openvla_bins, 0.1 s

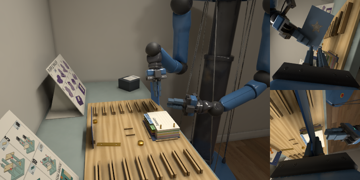R 113 20 922, 10 100 1, 99 -10 14, 7. L 175 64 927, -99 -13 7, -9 90 43, 16. Base. Camera 489, 1 -93 -36

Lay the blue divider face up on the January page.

136 123 116 118 132 123 0 134 129 114 120 129 139 44 128 128 128
